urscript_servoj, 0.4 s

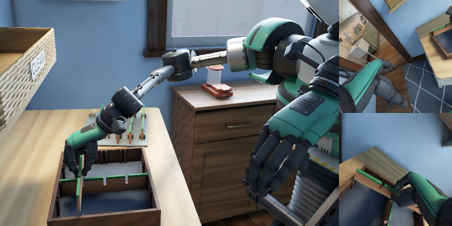R joints 75 48 -76 92 35 -69 72, 636 -248 98, 11 -2 -99, 93 -35 10, 1, tips 14 37 124, 24 52 126, 6 54 125, -10 43 56, -22 42 51. L joints 95 69 -64 136 72 -90 63, 422 189 292, 0 -1 -100, -100 0 0, 96, tips 15 12 123, 21 -106 124, 4 -106 125, -13 -107 122, -28 -104 102. Torso joints 235. Camera 800 483 569, -46 -80 -38, -87 49 4
servoj([1.3084, 0.8419, -1.3248, 1.6022, 0.6104, -1.2005, 1.2556]) # right
rq_move(253) # right
set_thumb([0.014, 0.037, 0.124]) # right
set_index([0.024, 0.052, 0.126]) # right
set_middle([0.006, 0.054, 0.125]) # right
set_ring([-0.010, 0.043, 0.056]) # right
set_little([-0.022, 0.042, 0.051]) # right
servoj([1.6542, 1.2127, -1.1255, 2.3685, 1.2628, -1.5788, 1.1056]) # left
rq_move(0) # left
set_thumb([0.015, 0.012, 0.123]) # left
set_index([0.021, -0.106, 0.124]) # left
set_middle([0.004, -0.106, 0.125]) # left
set_ring([-0.013, -0.107, 0.122]) # left
set_little([-0.028, -0.104, 0.102]) # left
set_torso([0.235])

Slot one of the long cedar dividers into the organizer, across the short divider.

servoj([1.2874, 0.8333, -1.3303, 1.5870, 0.5889, -1.1831, 1.2721]) # right
rq_move(255) # right
set_thumb([0.017, 0.054, 0.118]) # right
set_index([0.022, 0.043, 0.122]) # right
set_middle([0.005, 0.047, 0.121]) # right
set_little([-0.021, 0.042, 0.050]) # right
